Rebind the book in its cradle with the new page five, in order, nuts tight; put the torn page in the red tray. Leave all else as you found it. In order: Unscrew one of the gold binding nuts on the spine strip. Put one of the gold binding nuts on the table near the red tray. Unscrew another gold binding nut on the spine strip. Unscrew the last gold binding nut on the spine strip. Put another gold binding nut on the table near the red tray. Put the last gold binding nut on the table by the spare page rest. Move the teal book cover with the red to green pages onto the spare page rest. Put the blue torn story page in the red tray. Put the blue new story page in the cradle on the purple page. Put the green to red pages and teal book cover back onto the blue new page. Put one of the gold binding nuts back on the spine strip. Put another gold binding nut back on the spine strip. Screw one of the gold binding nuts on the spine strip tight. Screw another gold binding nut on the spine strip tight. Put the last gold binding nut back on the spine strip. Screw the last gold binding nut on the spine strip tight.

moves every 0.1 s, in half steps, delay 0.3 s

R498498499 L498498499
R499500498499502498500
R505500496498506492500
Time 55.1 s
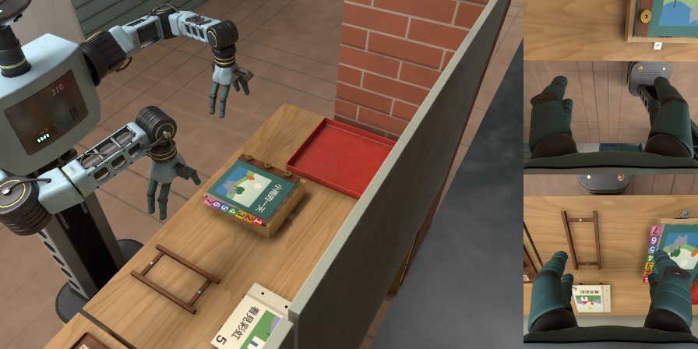C545 R435707437500600500555500584112t519434631i519566631m481566631r481434631e373662392 L464709534500600500445500416112t519566631i519434631m481434631r481566631e413669589

R520502488495516483500
R536502480492526471500
R553498473491538459500
R570490468491546444500
R584476467495550429500
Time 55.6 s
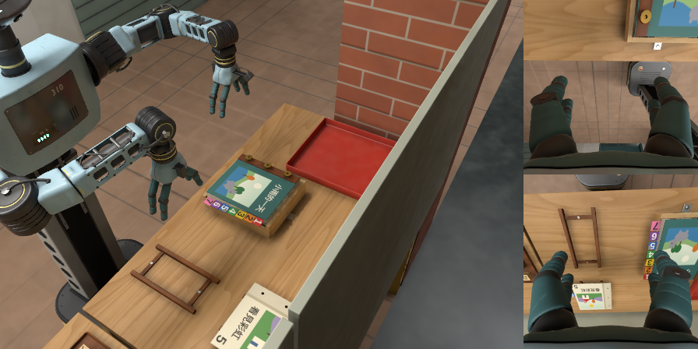C545 R437707436504600498558499581112t519434631i519566631m481566631r481434631e373662391 L464709534500600500445500416112t519566631i519434631m481434631r481566631e413669589

R593458468502550415500
R593438477513546403500
R587414493525536394500e479512475
R575390515538522388500e473508470
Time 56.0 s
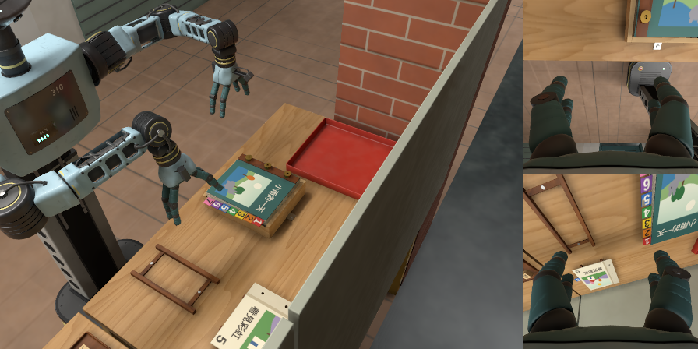C545 R450706430533594488575481564112t519434631i519566631m481566631r481434631e372662389 L464709534500600500445500416112t519566631i519434631m481434631r481566631e413669589

R553368529546502388500e471508469
R529350523547482392500e454508454
R502342506541464400500e439506444
R468352498528448414500e428508441
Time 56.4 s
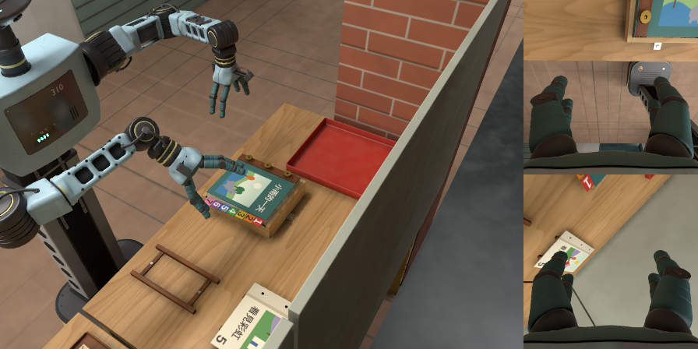C545 R468691428579559484560430539112t519434631i519566631m481566631r481434631e368663385 L464708534500600500445500416112t519566631i519434631m481434631r481566631e413669589

R438380502510434431500e418514442
R419422508487428452500e412510445
R412474505464430475500e415512455
R413524501447440496500e424508465 Le500496500
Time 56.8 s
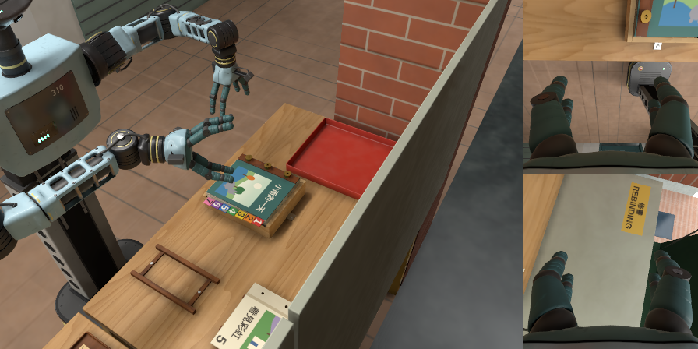C545 R471662431600502508500402520112t519434631i519566631m481566631r481434631e358664376 L464709534500600500445500416112t519566631i519434631m481434631r481566631e413670589

R423562490437452513500e435500474
R434590470435470528500e443500480
R445602444435486536500e450500485
R458602420439502542500e455498487
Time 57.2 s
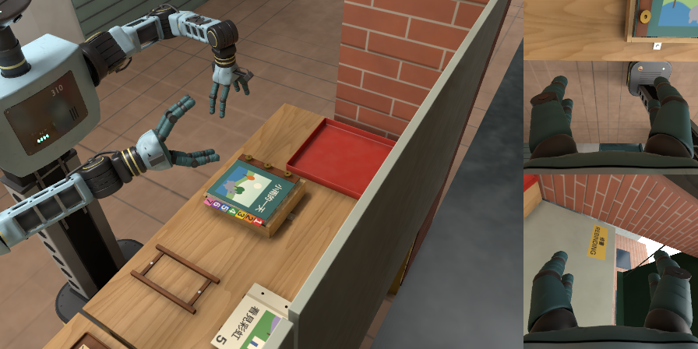C545 R457654433586488550471409529112t519434631i519566631m481566631r481434631e343664367 L464708534500600500445500416112t519566631i519434631m481434631r481566631e413669589

R464590406445514540500e460494490
R469576401453522533500e469494494
R474558405462524527500e474494495
R478542421471522522500e478496496
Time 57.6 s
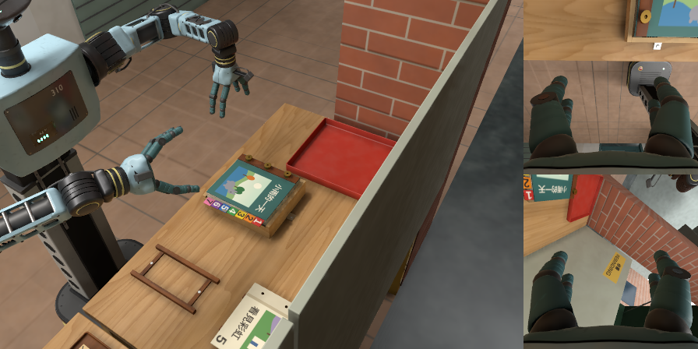C545 R446672425577526558482421559112t519434631i519566631m481566631r481434631e333664364 L464709534500600500445500416112t519566631i519434631m481434631r481566631e413669589

R484524442479516516500e487498497
R489512466488510509500
hold
hold
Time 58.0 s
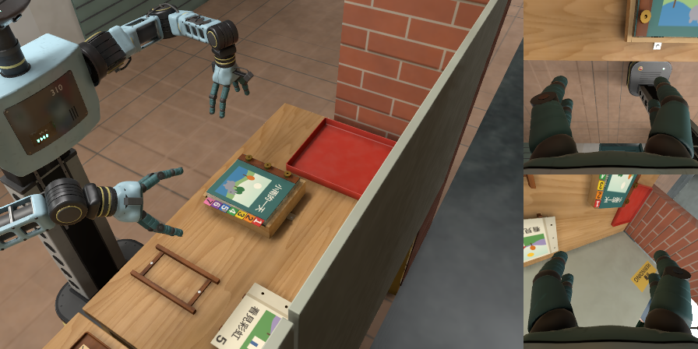C545 R441684408576552538504437578112t519434631i519566631m481566631r481434631e327663362 L464709534500600500445500416112t519566631i519434631m481434631r481566631e413669589

hold
R498500501
hold
hold
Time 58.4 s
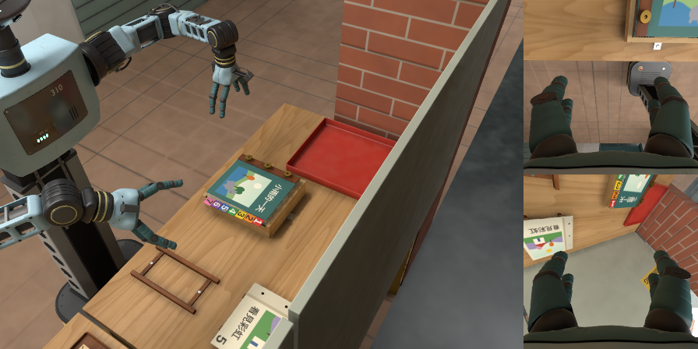C545 R440686404576557532510442581112t519434631i519566631m481566631r481434631e326663362 L464709534500600500445500416112t519566631i519434631m481434631r481566631e413669589

R496498501
hold
hold
R496500499
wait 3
L503500495499504496500
L515500488495510491500
L531500475491520482500
L548498462486530473500e511506493
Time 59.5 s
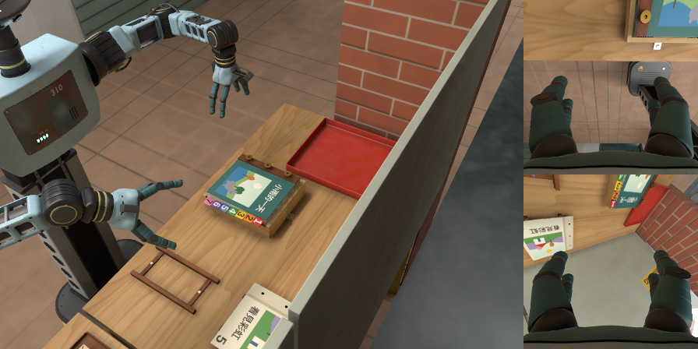C545 R440686404576557532510442581112t519434631i519566631m481566631r481434631e326663362 L465709534500600500445500417112t519566631i519434631m481434631r481566631e413669589

L563494450484540463500e514506490
L579486439485550452500e516506489
L591474430486560442500e518502489
L598458419489570428500e518498489
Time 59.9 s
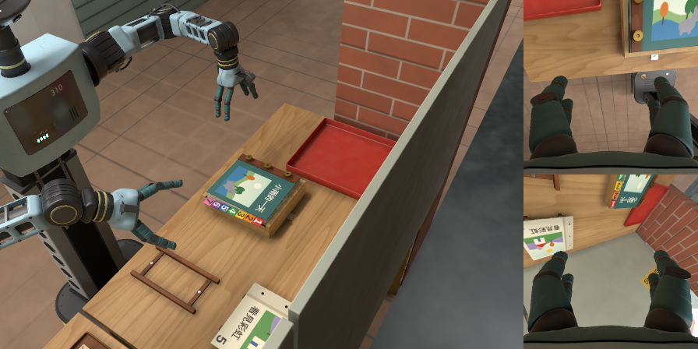C545 R440686404576557532510442581112t519434631i519566631m481566631r481434631e326663362 L471709529511599494434503425112t519566631i519434631m481434631r481566631e414669589

L604440411496580416500e518500489
L602418404502586402500e519500486
L595394400511590389500e518496489
L580374397522592374500e519492486
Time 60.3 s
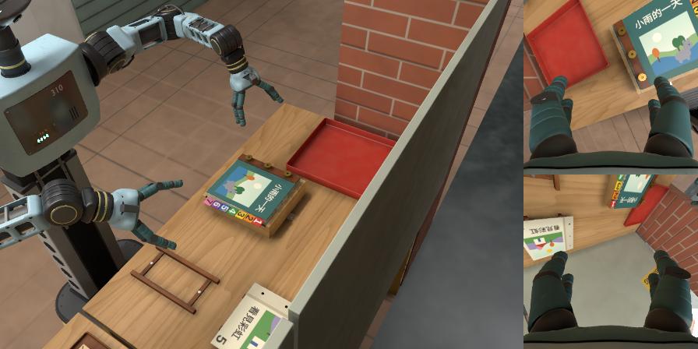C545 R440686404576557532510442581112t519434631i519566631m481566631r481434631e326663362 L489704515540588476415526454112t519566631i519434631m481434631r481566631e418669587

L557354397534592358500e516490489
L529342403546588340500e515494488
L499342413555578328500
L472360427560564324500e513506488
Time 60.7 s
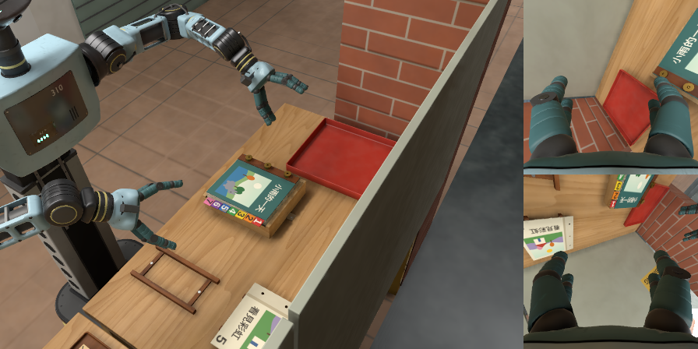C545 R440686404576557531510442581112t519434631i519566631m481566631r481434631e326663362 L507684496569552450442582504112t519566631i519434631m481434631r481566631e422667584

L449394435565552329500
L438430438565540337500
R498498501 L428466435567536343500
L420500428568536347500
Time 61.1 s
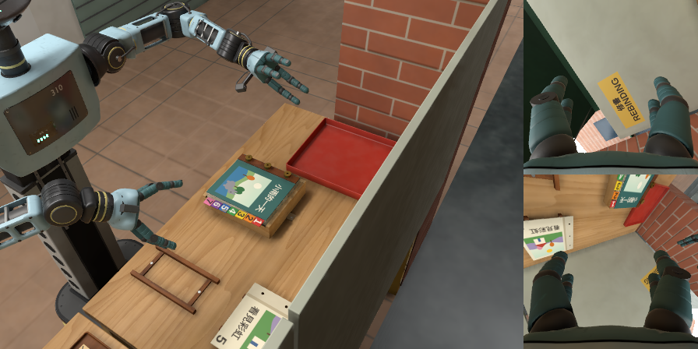C545 R440686404576557532510442581112t519434631i519566631m481566631r481434631e326663362 L508656480565499424549577541112t519566631i519434631m481434631r481566631e424664582

L415530424571538350500
L416558428574540351500e534506464
L424582436575542357500e532494466
L439600452577546363500e534486464
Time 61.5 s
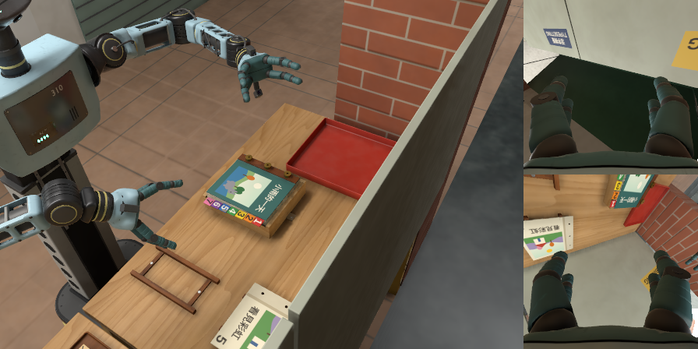C545 R440686404576557532510442581112t519434631i519566631m481566631r481434631e326663362 L493651466530486406589469533112t519566631i519434631m481434631r481566631e429669578

L461610471578546369500e532482464
L483612492579546379500e528480467
L508606512580544389500e526474468
L527594532578540400500e525468470
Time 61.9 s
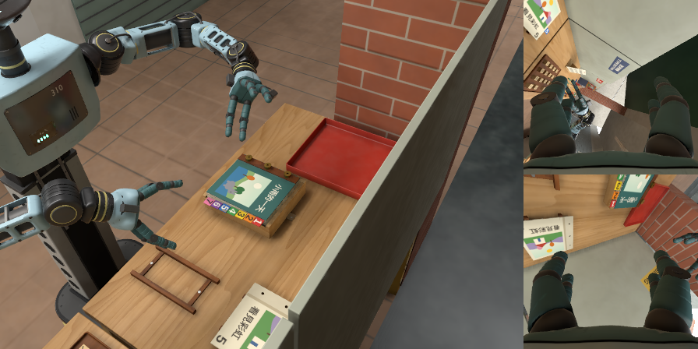C545 R440686404576557532510442581112t519434631i519566631m481566631r481434631e326663362 L482666457505514401541410489112t519566631i519434631m481434631r481566631e433668573

L543576544577536409500e520464476
L553556556572530420500e516470477
Re502500499 L556538559566526432500e513470480
L556524559559520444500e510474483
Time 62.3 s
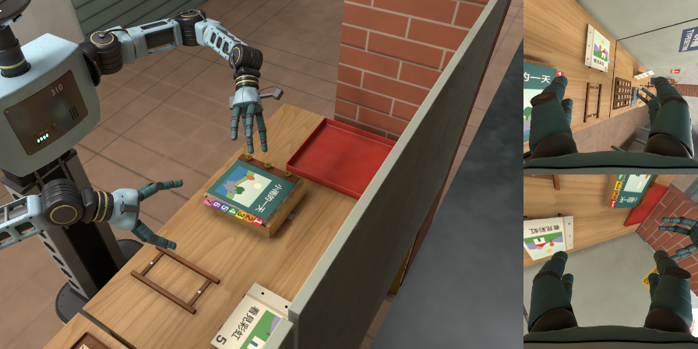C545 R440686404576557532510442581112t519434631i519566631m481566631r481434631e326663362 L484687460505558419469424444112t519566631i519434631m481434631r481566631e438664568

L550512555551516453500e508478485
L542504547542512464500e505478488
L530498535531508475500
L519496524519504485500
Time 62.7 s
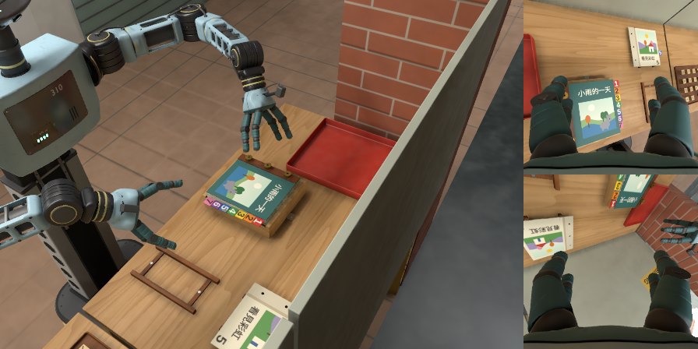C545 R440686404576557532510442581112t519434631i519566631m481566631r481434631e326663362 L495694471523580445435471430112t519566631i519434631m481434631r481566631e440658565

L508496512510500491500
hold
hold
hold
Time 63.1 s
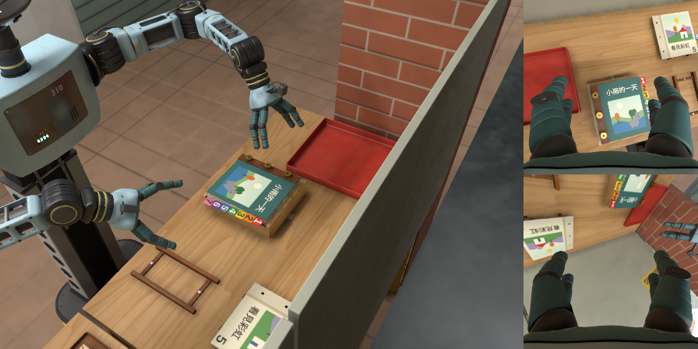C545 R440686404576557532510442581112t519434631i519566631m481566631r481434631e326663362 L501695478533585459429494430112t519566631i519434631m481434631r481566631e440655564

hold
hold
L496498499
L494498500
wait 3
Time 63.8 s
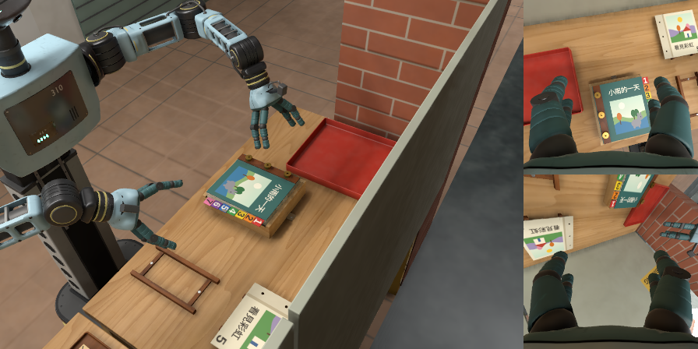C545 R440686404576557532510442581112t519434631i519566631m481566631r481434631e326663362 L501694478534585460429496430112t519566631i519434631m481434631r481566631e440655564

R498502501 L498502501
R498512501e502512499 L498512501e503510495
R496530501e502530499 L498530501e501530496
R496546501e502548499 L498546501e501548498
R498556501e502556499 L498556499e501556498
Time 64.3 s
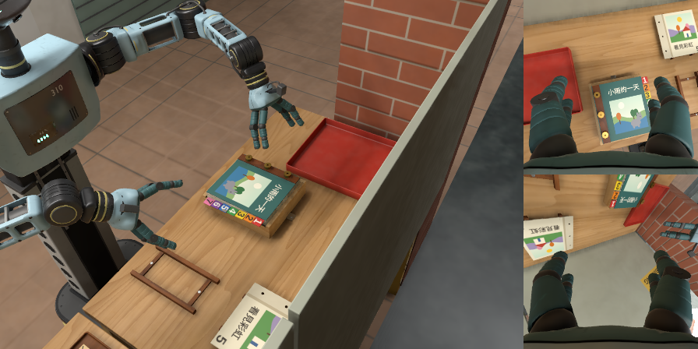C545 R440686404576557532510442581112t519434631i519566631m481566631r481434631e326663362 L501694478534585460429496430112t519566631i519434631m481434631r481566631e440655564

R498558501e502558501 L498558499e501556498
R498552501e502552499 L496552501e501550498
R496538501e502544499 L496536501e501544498
Re504526501 L496518501
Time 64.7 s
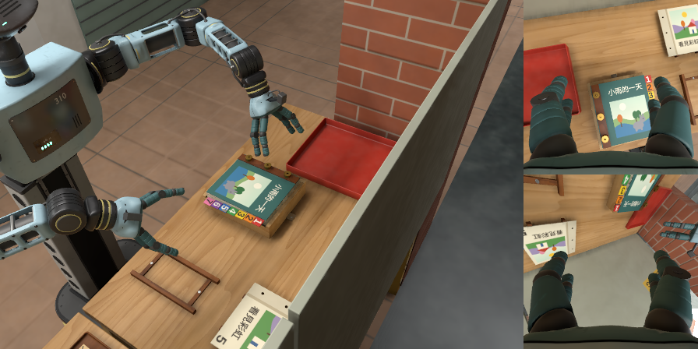C545 R440695404576557532510442581112t519434631i519566631m481566631r481434631e326673362 L501704478534585460429496430112t519566631i519434631m481434631r481566631e440665564

hold
hold
hold
hold
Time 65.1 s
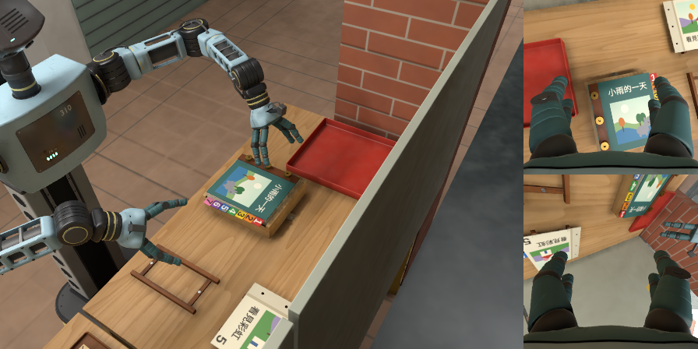C545 R440702404576557532510442581112t519434631i519566631m481566631r481434631e326678362 L501710478534585460429496430112t519566631i519434631m481434631r481566631e440671564

hold
R498500499 B503506500
B509516500
L503502503 B515528500
R508502508498500501500 B520538500
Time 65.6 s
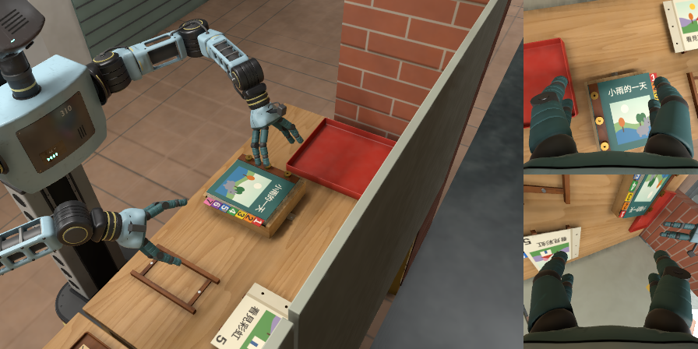C545 R440701404576557532510442581112t519434631i519566631m481566631r481434631e326678362 L501710478534585460429496430112t519566631i519434631m481434631r481566631e440671564

B524546500
B527552500
B528555500
B529555500
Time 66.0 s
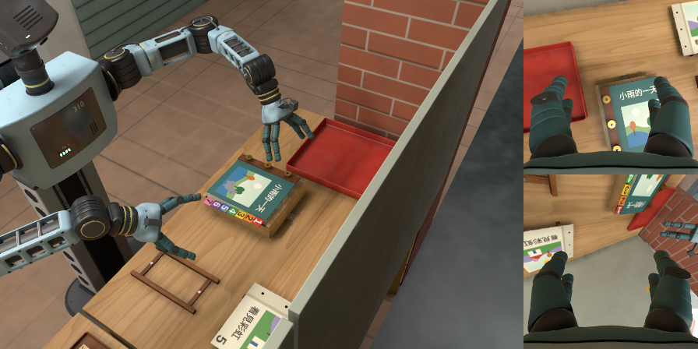C545 R451702409576557532510442581112t519434631i519566631m481566631r481434631e337678368 L511710483535585460429496430112t519566631i519434631m481434631r481566631e451671570

B528553500
B526548500
B522542500
L493496498500500500500 B517533501
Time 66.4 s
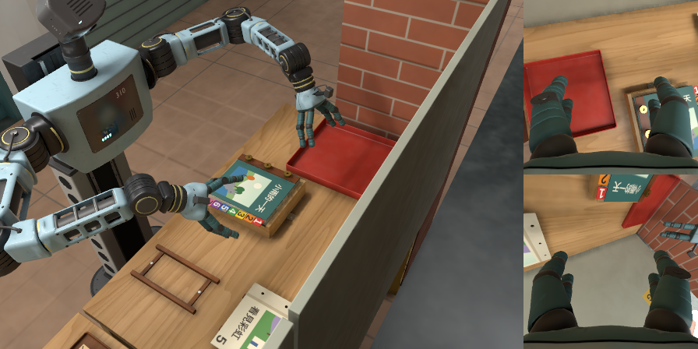C545 R474702423576557531510442581112t519434631i519566631m481566631r481434631e360678381 L535710497534585460429496430112t519566631i519434631m481434631r481566631e474671583

B512523500
B506512500
hold
hold
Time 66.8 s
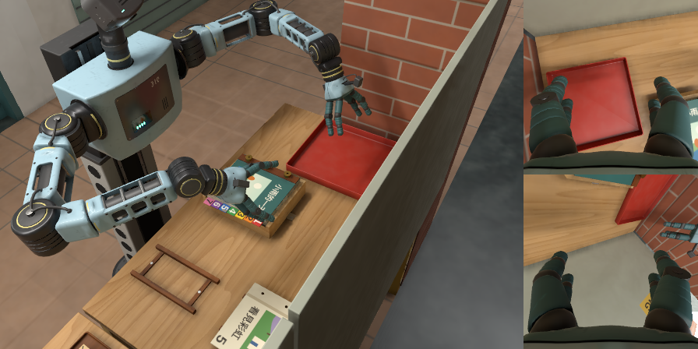C545 R494702434576558531510442581112t519434631i519566631m481566631r481434631e378678392 L554711508534585460429495430112t519566631i519434631m481434631r481566631e493671593

hold
hold
L503502503
hold
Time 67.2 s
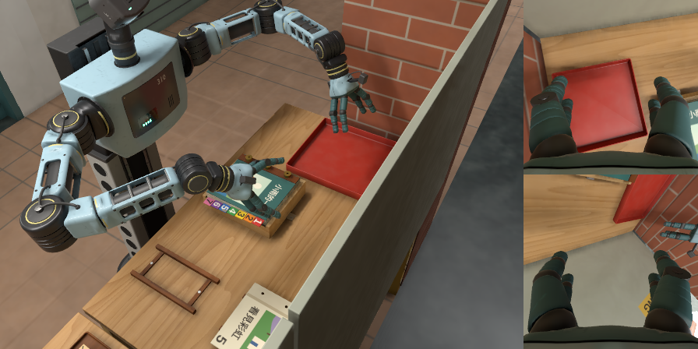C545 R495702435576557531510442581112t519434631i519566631m481566631r481434631e381678393 L556710509534585460429495430112t519566631i519434631m481434631r481566631e496670595

hold
hold
hold
hold
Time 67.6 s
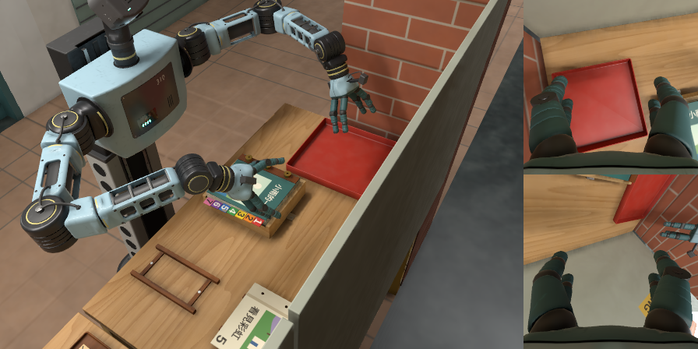C545 R496702435576557531510442581112t519434631i519566631m481566631r481434631e382678393 L557710509534585460429495430112t519566631i519434631m481434631r481566631e496671595

R496502501499500502500t500501500i500499500m500499500r500501500 L495500497502504499500t500499500i500501500m500501500r500499500
R482514503496498509500t500512500i500488500m500488500r500512500 L475508486512522497500t500488500i500512500m500512500r500488500
R466526503493498519500 L451518474521544492500
R453534502490496523500t500511500i500489500m500489500r500511500 L437524465526558491500t500489500i500511500m500511500r500489500
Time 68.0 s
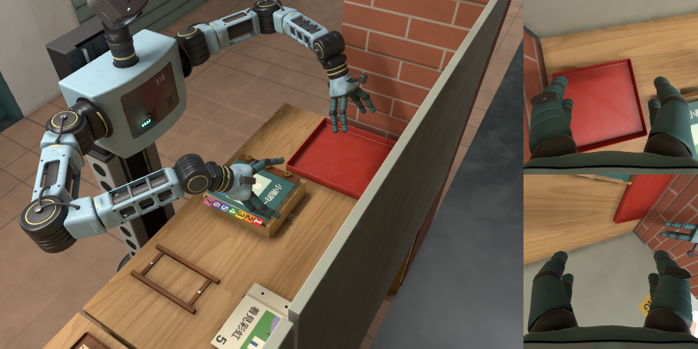C545 R496702435576557531510442581112t519434631i519566631m481566631r481434631e382678393 L556710509534585460429495430112t519566631i519434631m481434631r481566631e496671595

R449536503488496526500t500511499i500490499m500490499r500510499 L430524463528562490500t500489500i500511500m500511500r500490500
R449538502487496528500t500511500i500489500m500489500r500511500 L431524467529564492500t500489500i500511500m500511500r500489500
R449536502487496528500t500511500i500489500m500489500r500511500 L431524469527566493500t500489500i500511500m500511500r500489500
R446532500487496528500t500512500i500488500m500488500r500512500 L431522473525566493500t500489500i500511500m500511500r500490500
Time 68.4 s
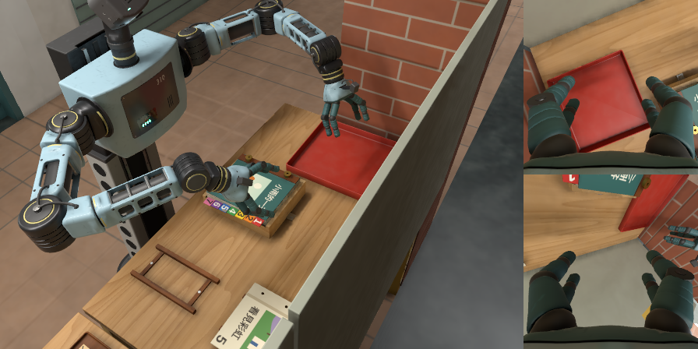C545 R491706435570565530514447583092t519446631i519555631m481555631r481445632e380678393 L550713505529588462415505447093t519554631i519445631m481445631r481555631e497671593

R444530499487496528500t500512500i500489500m500489500r500511500 L429522476525566493500t500489500i500511500m500511500r500489500
R441528497487496528500t500512500i500489500m500489500r500511500 L430520480525566493500t500489500i500511500m500511500r500489500e511492472
R441528495487496528500t500512500i500488500m500488500r500512500 L431520482523566494500t500488500i500512500m500512500r500489500e511492470
R441524495487496528500t500505500i500488500m500488500r500512500 L432520485521568494500t500495500i500512500m500512500r500488500e509492473
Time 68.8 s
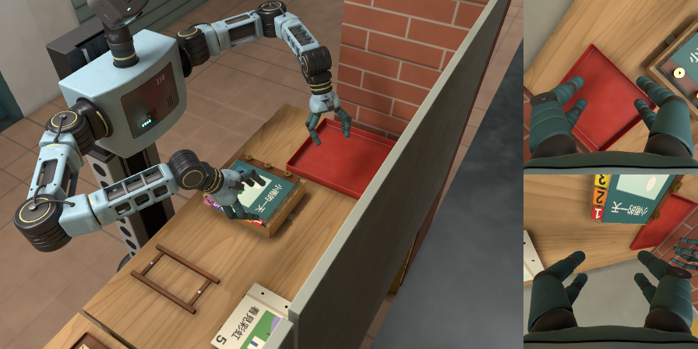C545 R481713435557578526520457588066t519460631i519542631m481542631r481458631e379676393 L537718499519593468402516488066t519540631i519458632m481458632r481543632e499670588

R440522493487496528500t500505500i500494500m500494500r500506500 L432518487522568496500t500494499i500505499m500506499r500495499
R440520492485494529500i500494500m500494500r500506500 L433518491520568497500i500506499m500506499r500494499
R440518492485494529500t500509498i500488497m500488497r500512497 L432516494520568497500t500495499i500507498m500507498r500493498
R439516490485496527500t500501499i500498499m500498499r500502499 L432516496518570499500t500486496i500522493m500522493r500478493
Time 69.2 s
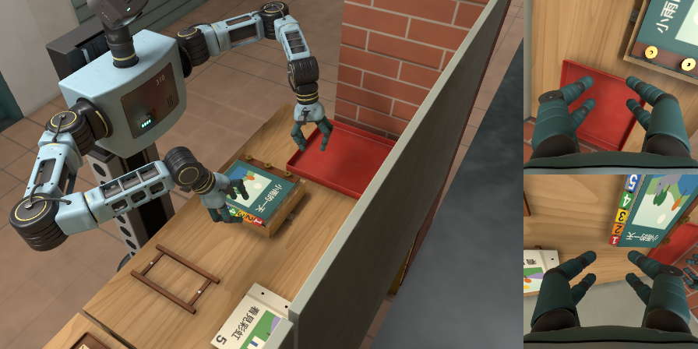C545 R470718434542589520525468591039t519474631i519529631m481529631r481471632e378675393 L525722496511596476407519532040t519527632i519471632m481471632r481530632e501669584

R437512490486496526500t500499500 L435514497518570499500t500495499i500508498m500508498r500492498
R437510488486496526500i500503501m500503501 L440512500516566500500t500503501i500496502m500495502r500504502
R437508488485496529500r500498501 L444510501516562500500
R436506486485496529500 L451508503513554501500
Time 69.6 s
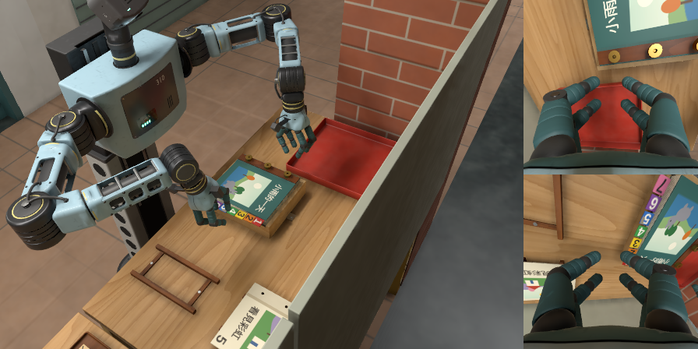C545 R459722432525596512527481594024t519480630i519520630m481520630r481480630e376674393 L512725494505599485430514570022t519520630i519481629m481481629r481520629e502669579

R441504487486496526500e498490501 L458508505511546501500r500503501
R458502491490496517500e501490502 L466506505509538502500i500498500m500499500
L472504503509530502500
L480502503506522500500
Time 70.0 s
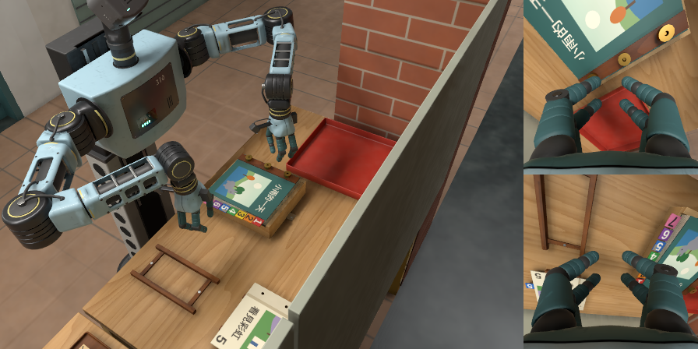C545 R447724430508600504526494596030t519477631i519523631m481523631r481477631e375673393 L502727494501600494464506593027t519522631i519479631m481478631r481522631e504669574

L486502502502516501500
L492500502
R499498502 L496500501500504500500
hold
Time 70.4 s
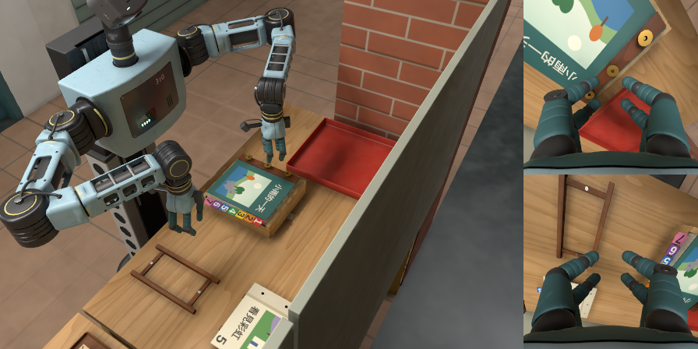C545 R442724428501600500525500597030t519477631i519523631m481523631r481476631e374672393 L497728495500600499484501599030t519523631i519477631m481477631r481523631e504669571

hold
L499498502
hold
hold
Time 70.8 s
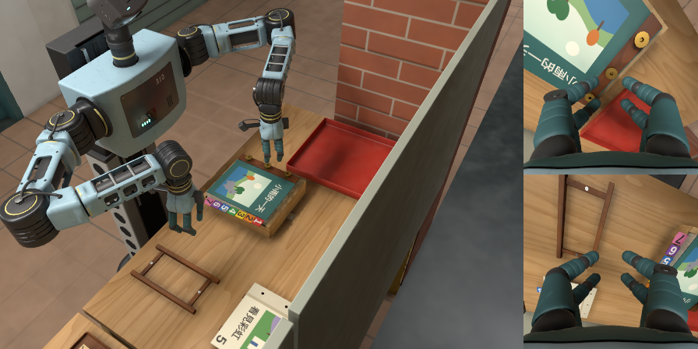C545 R442724428500600500525500597030t519477631i519523631m481523631r481476631e374672393 L496729495500600500488500599030t519523631i519477631m481477631r481523631e504669571

hold
hold
L501500502
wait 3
L502518501500506500500
L506536500500514500500
L506550500500518500500
L504550499500518500500
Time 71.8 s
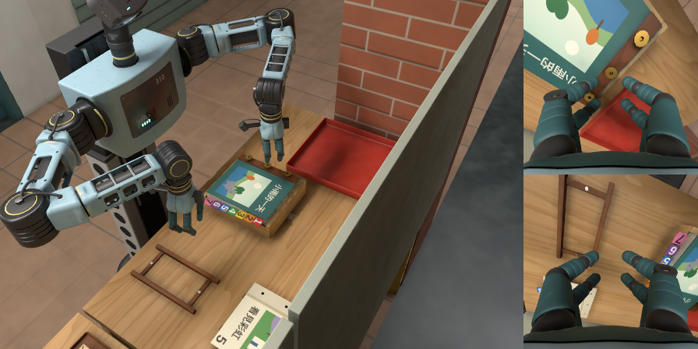C545 R442724428500600500525500597030t519477631i519523631m481523631r481476631e374672393 L496729495500600500489500599030t519523631i519477631m481477631r481523631e504669571

L500540500500514500500
L498526501
L499512502
Lt500495500i500506500m500506500r500494500
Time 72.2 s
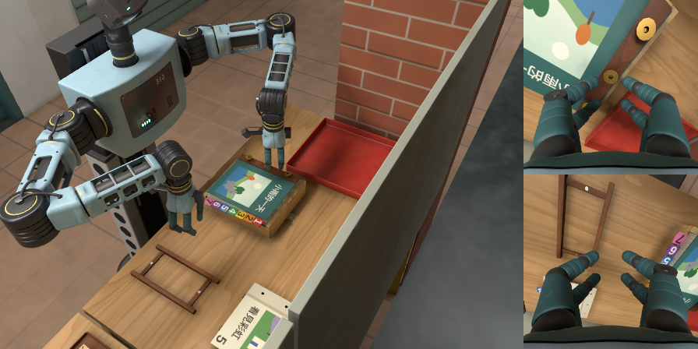C545 R442724428500600500525500597030t519477631i519523631m481523631r481476631e374672393 L497738495499600500499500600030t519523631i519477631m481477631r481523631e504672571

Lt500497500i500502499m500503499r500497499
L498500501t500493498i500512496m500512496r500487496
Lt500496500i500504500m500504500r500495500
Li500499501
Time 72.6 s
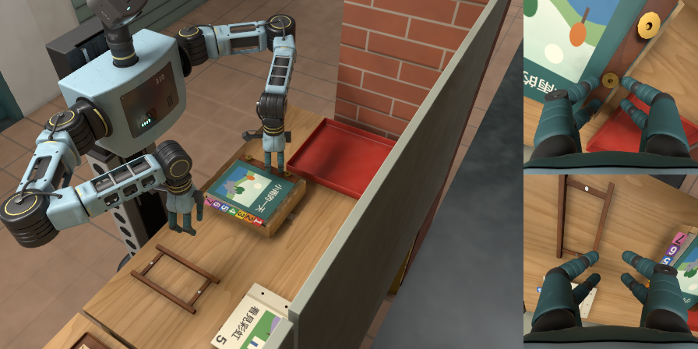C545 R442724428500600500525500597030t519477631i519523631m481523631r481476631e374672393 L497740495499600500501500600025t519520631i519479631m481480631r481521631e505674570

Lt500503501i500496501m500501502r500499502
Lm500503501r500498501
Lt500496499i500505499m500504499r500496498
Lt500488496i500517494m500514494r500486493
Lt500496500i500503500m500501500r500499500
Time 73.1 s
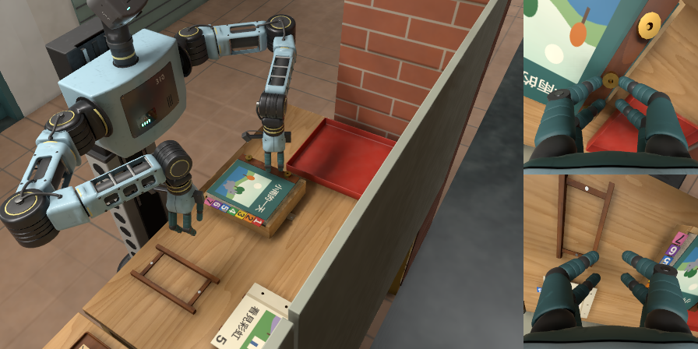C545 R442724428500600500525500597030t519477631i519523631m481523631r481476631e374672393 L497740495499600500501500600020t519517631i519481631m481485631r481514631e505674570

Lt500498499i500504499m500503499r500498500
Lt500491496i500515494m500510495r500490496
Lt500483492i500525488m500521488r500479488
Lt500483492i500526487m500520488r500479487
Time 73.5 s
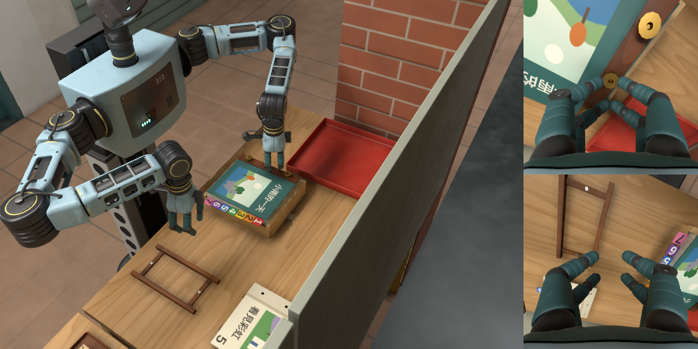C545 R442724428500600500525500597030t519477631i519523631m481523631r481476631e374672393 L497740495499600500501500600017t519516630i519483630m481493628r481507628e505674570

Lt500483493i500526487m500520489r500480488
hold
L499498502499492498500
L496498509500450500500e499494502
L494498516500402500500e498494515
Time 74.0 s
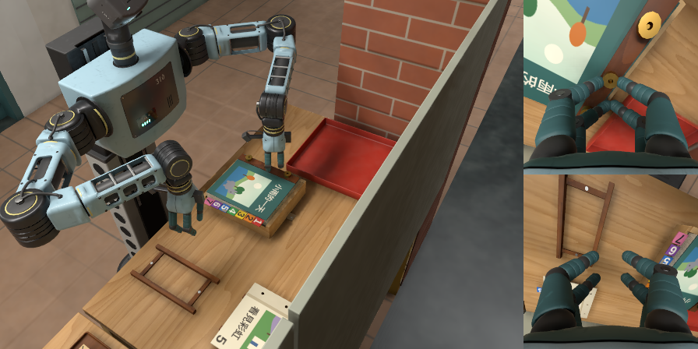C545 R442724428500600500525500597030t519477631i519523631m481523631r481476631e374672393 L497740495500600500501500600015t518515630i519484630m481495628r481505628e505674570

L489498520500370500500e497496513
L484498519500360500500e497502513
L479498514500358500500e497498513
L476498511500358500500
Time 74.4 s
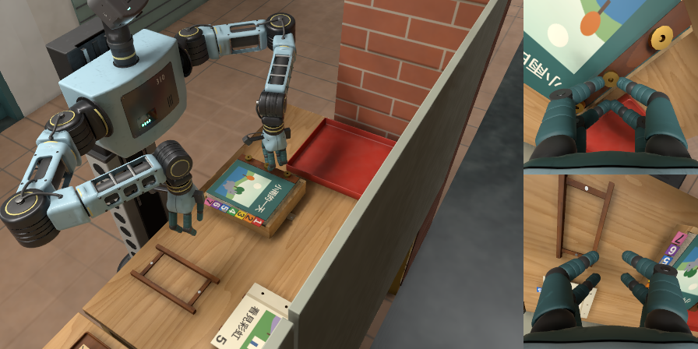C545 R442724428500600500525500597030t519477631i519523631m481523631r481476631e374672393 L497740497500600500464500593013t518514630i519486630m481495628r481505628e504673572

L476498504500358500500
L477498498501358502500
L477498492500358500500
L478498487500358500500
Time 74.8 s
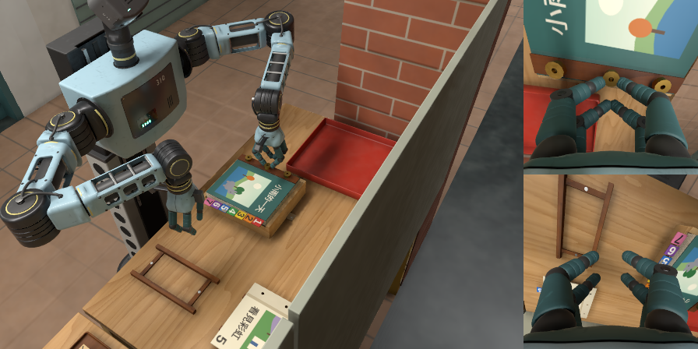C545 R442724429500600500525500597030t519477631i519523631m481523631r481476631e374673393 L494740500500600500405500531012t518515630i519486630m481495628r481505628e504673575

L483498482500358500500i499523488e504496482
Re500492500 L488498478500356500500
L494498477500356500500
L498500476499356498500
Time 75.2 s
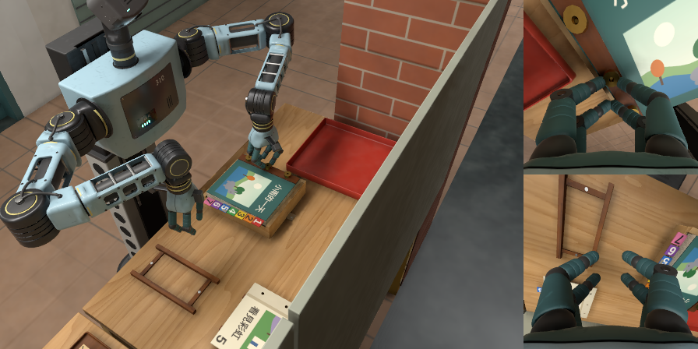C545 R442724428500600500525500597030t519477631i519523631m481523631r481476631e374673393 L489740500500600500416500445013t518515630i519486630m481495628r481505628e504674574

L504500476499358498500
L511498478499358498500
L516498481500358500500
L521500484500358500500
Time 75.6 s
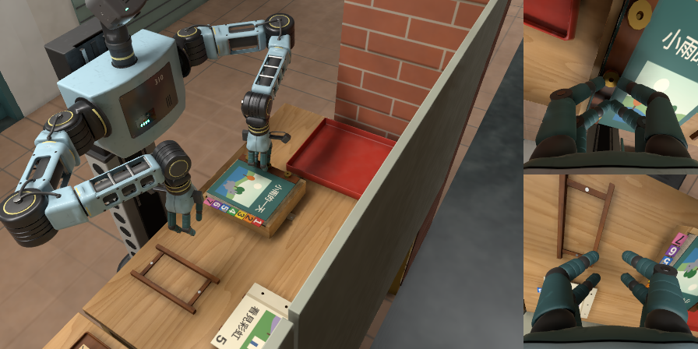C545 R442724428501600500525500597030t519477631i519523631m481523631r481476631e374672393 L487740495500600500491500400013t518515630i519486630m481495628r481505628e505673569

L524500489500356500500
L526500495501356498500i499524488
L527500501502358499500i499524488e500500494
Re500498500 L524500506500358500500i499524488e500496500
